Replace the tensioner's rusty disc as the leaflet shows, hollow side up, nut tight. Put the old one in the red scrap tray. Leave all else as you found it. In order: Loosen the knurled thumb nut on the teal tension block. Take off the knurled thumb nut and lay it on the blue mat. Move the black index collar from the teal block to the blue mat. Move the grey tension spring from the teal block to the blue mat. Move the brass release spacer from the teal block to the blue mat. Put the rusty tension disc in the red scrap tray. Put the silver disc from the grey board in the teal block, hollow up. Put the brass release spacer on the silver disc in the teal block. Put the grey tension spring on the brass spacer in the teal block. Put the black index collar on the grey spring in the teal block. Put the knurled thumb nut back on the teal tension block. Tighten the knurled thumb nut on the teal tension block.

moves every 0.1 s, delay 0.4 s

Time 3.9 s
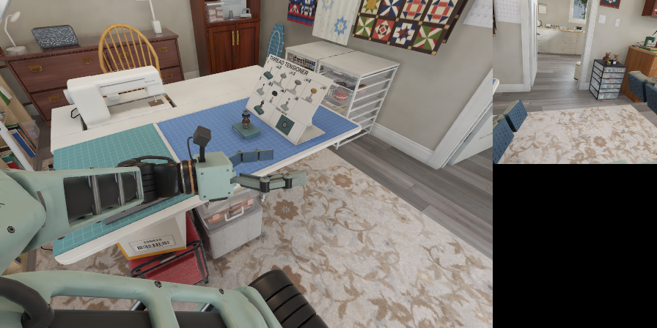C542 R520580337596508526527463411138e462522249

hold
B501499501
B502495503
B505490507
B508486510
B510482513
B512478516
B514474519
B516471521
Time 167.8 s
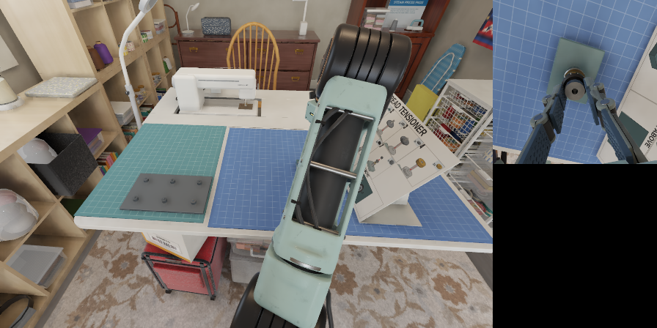C542 R559627408500600500586500552035e537529326

R500501500499448500500
R500501500499448500500e514505497
R500500500499448500500
R500500499499448500500
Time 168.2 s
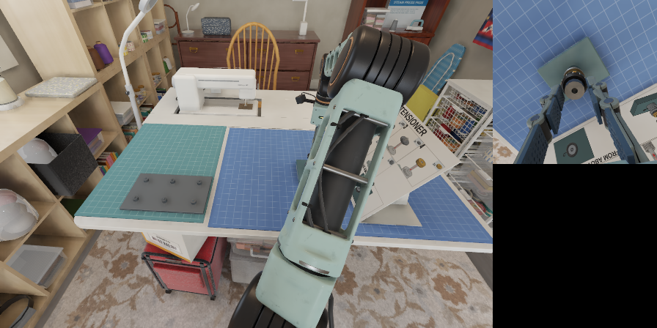C542 R559627408501600500528500596036e541530325

R500501500499448500500
R500501500499448500500e514506497
R500500500500448500500
R500500499500449500500
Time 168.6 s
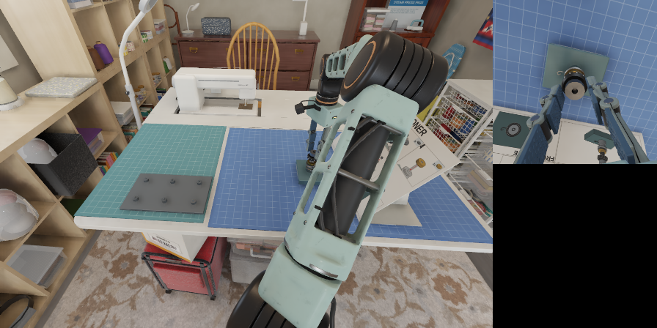C542 R559627408500600500450500587036e547531324

R500500500499448499500e512508498
R500500500499448499500
R500501500499449500500
R500500500499448500500e513509499
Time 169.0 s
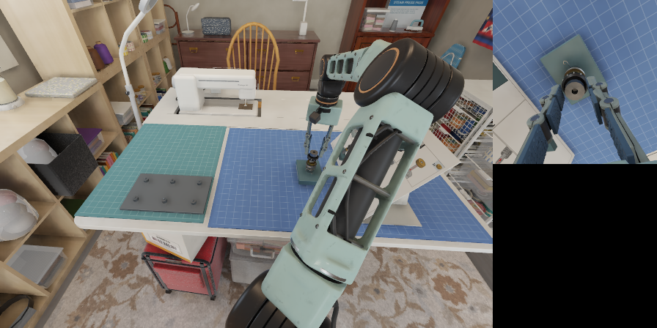C542 R559627408500600500403500525036e552534322

R500501501499448500500
R501501500499447500500
R500500500499449500500e511509497
R500500499499449500500
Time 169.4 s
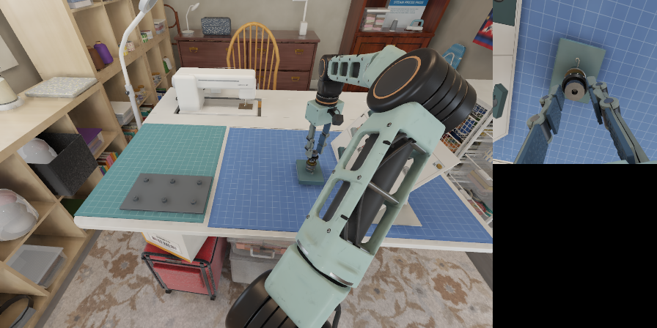C542 R559627407500600500415500448036e557537321

R500501500500448500500
R500501500500448500500e512511499
R500500500499448499500
R500500500499447499500
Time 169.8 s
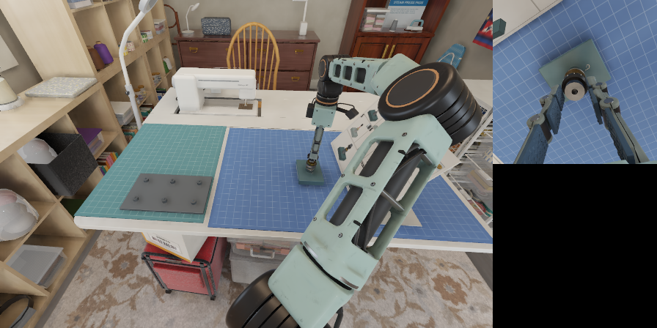C542 R559627408500600500477500403036e562541321

R499500500499450500500e510512500
R500501500499459500500
R501501501500472500500
R499500500500485500500
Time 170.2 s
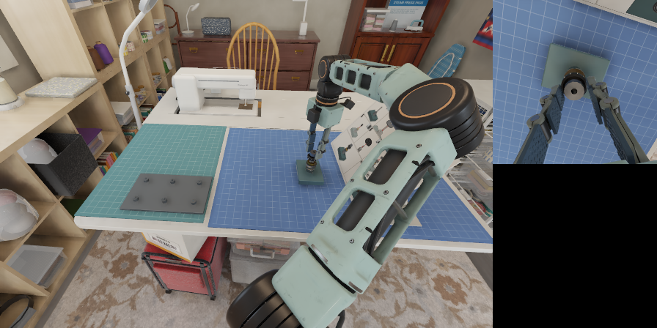C542 R559627408500600500554500416036e567546321

hold
R500500500
hold
R500500500500502500464
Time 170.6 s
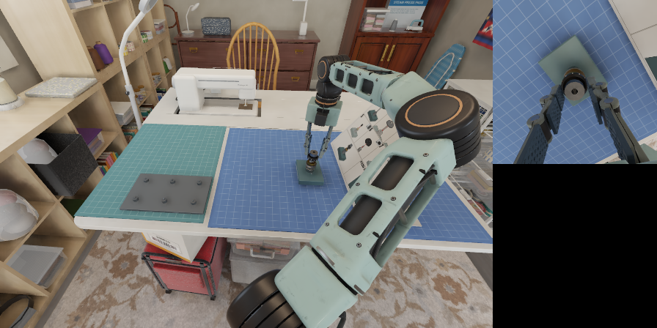C542 R559627408500600500593500463036e570550321

R500500500500510500500
R500500500500520500500
R500499500501532500500
R500499500501541500500e495493499
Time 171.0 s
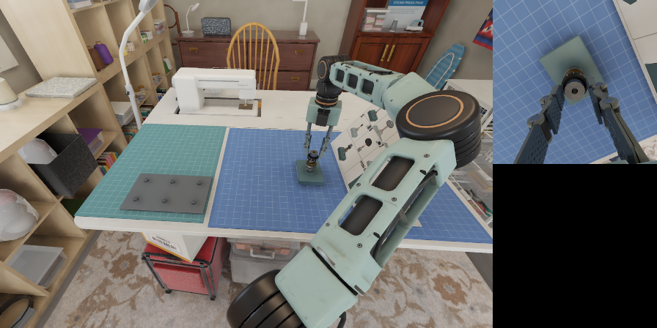C542 R559627408500600500594500467036e570550321

R500499500501545500500
R501499500501546500500
R501499500501546500500
R501499500501546500500e493492498
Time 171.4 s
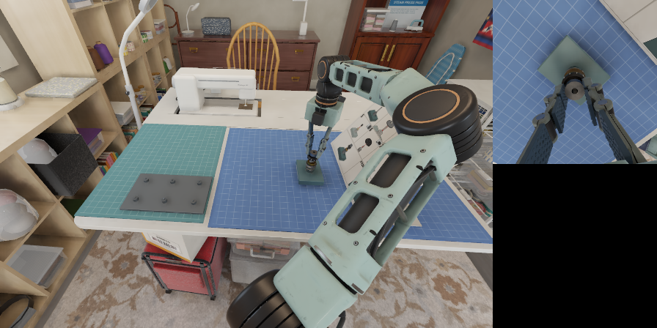C542 R559627408500600500576500435025e569547321

R501499499502546500500
R501499499502546500500
R501499499501545499500
R501499499501546499500
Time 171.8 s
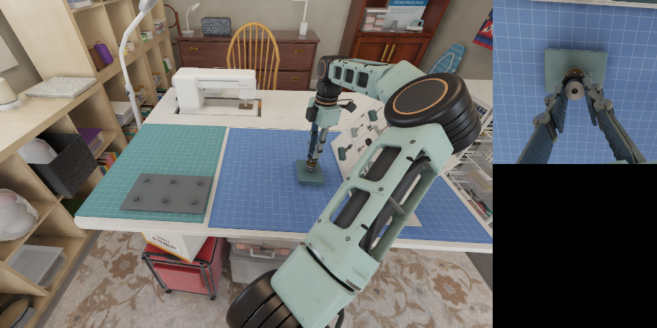C542 R559627408500600499516499401025e565544321

R501499499501546499500e491492500
R501498499501545499500
R501498499501546499500
R500498499501545499500
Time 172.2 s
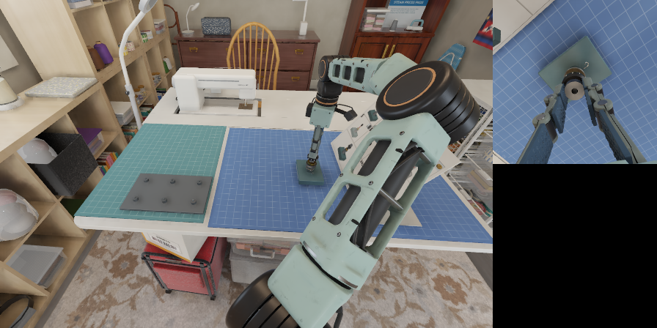C542 R559627408499600500449499414025e561540321

R500498499501546499500
R500498499501547500500e490493500
R500498499501546500500
R500498499501545500500
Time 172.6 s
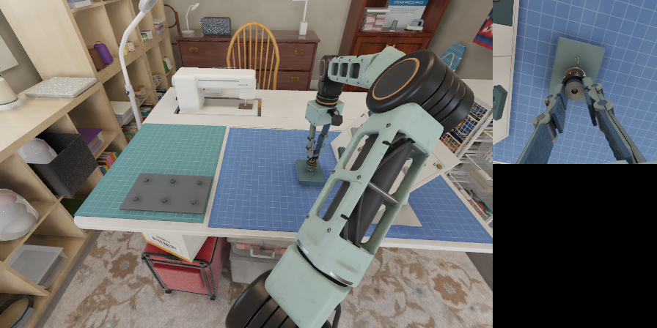C542 R559627408499600500406499466025e557537322

R500498499501546500500
R500498499501543500500e492495501
R500500500500485500500
hold
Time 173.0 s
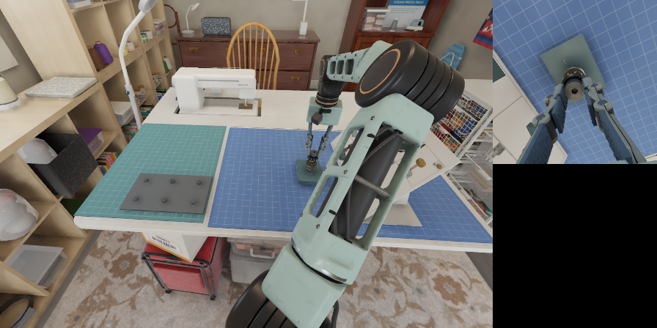C542 R559627408500600500407500536025e552534323

hold
hold
hold
R500500500500505500500
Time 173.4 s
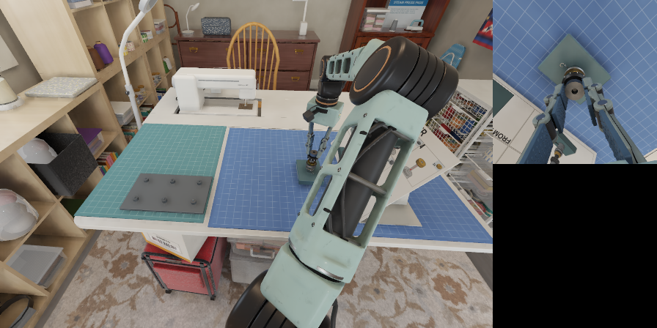C542 R559628408500600500412500548025e550533323

R500500500500512500500
R500499500500520500500
R500499500500525500500
R500499500500522500500
R500499500501516500500
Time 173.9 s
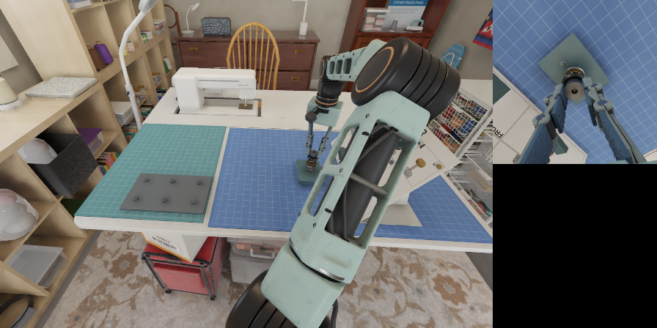C542 R559628408500600500413500549025e550533323

R500499500501510500500
hold
hold
hold
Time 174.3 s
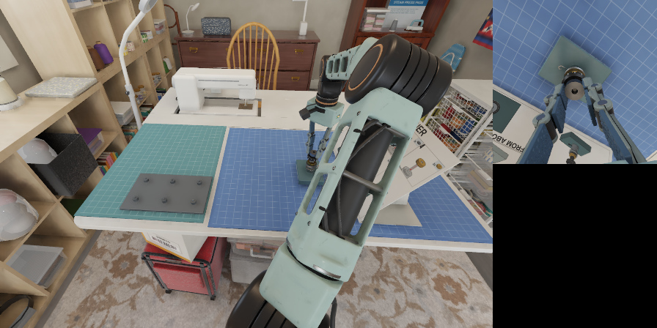C542 R559628408500600500431500573025e548532324

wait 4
R500498500500501500540
R500498500500501500540
R499499500500501500540
R500501500500501501540
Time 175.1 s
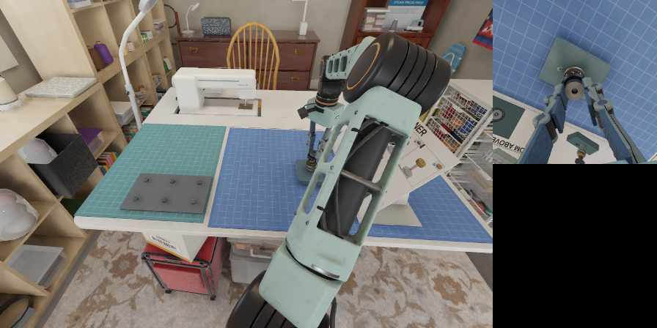C542 R559628408500600500437500578025e547532324

R500501500500501500531
R500500499500500500500
R499500500
hold
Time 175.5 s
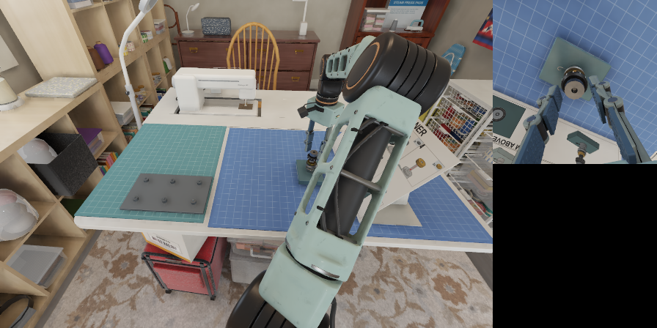C542 R559627408500600500438500578049e547532324

R500499500
R500495500
R500491500
R500488500
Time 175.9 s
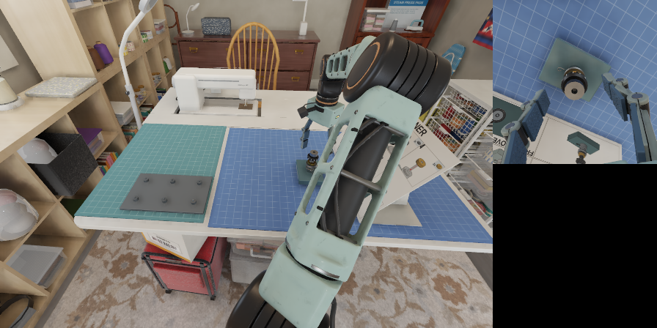C542 R559627408500600500438500578080e547532324

R499480497
R497470492
R494466484
R491470473e491478473
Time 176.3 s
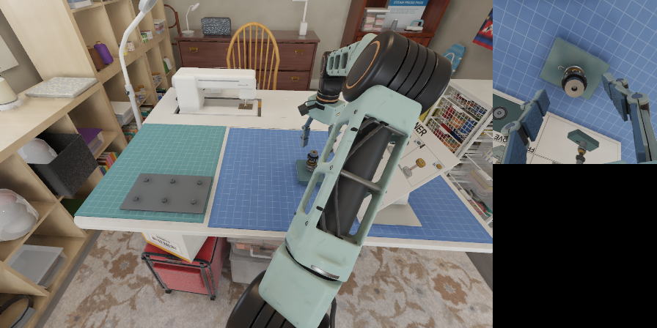C542 R559625408500600500438500578080e547531323

R489474468e490477469
R489479469
R491485476
R494490483
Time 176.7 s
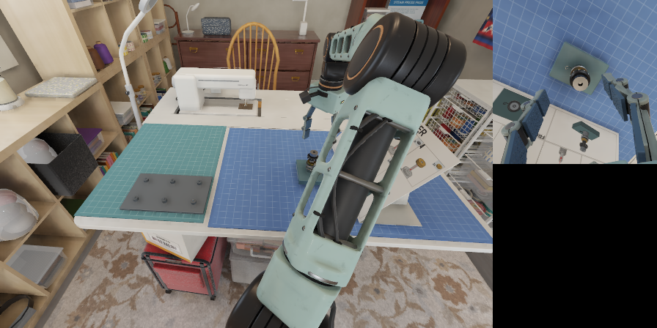C542 R557612403500600500438500578080e544526318

R496494490
hold
hold
hold
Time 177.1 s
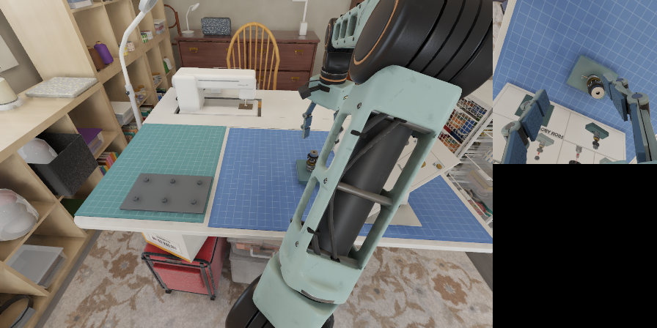C542 R553603391500600501438499578080e538516305

hold
hold
hold
hold
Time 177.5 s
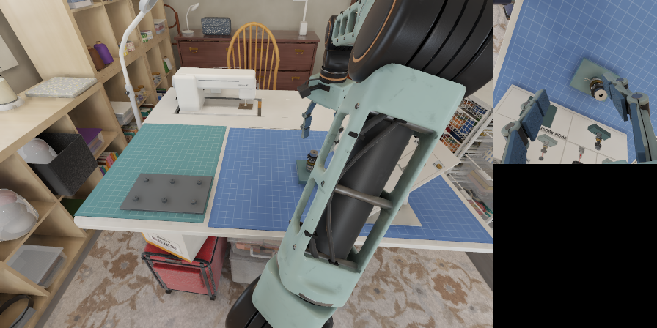C542 R552602389500600500438500578080e537515303

hold
hold
hold
hold
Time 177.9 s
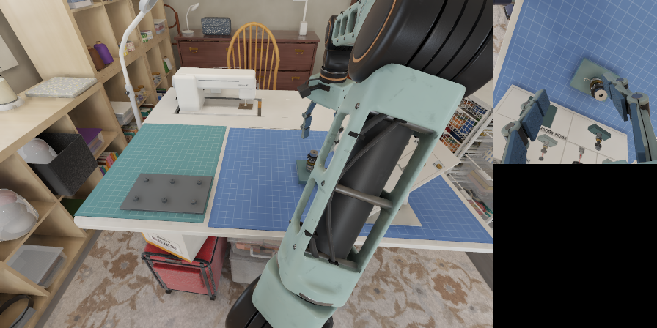C542 R552602389500600500438500578080e537515303

hold
hold
hold
hold
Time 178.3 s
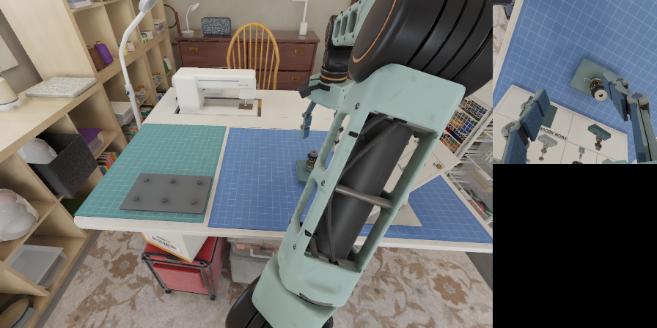C542 R552602389500600500438500578080e537515303

done
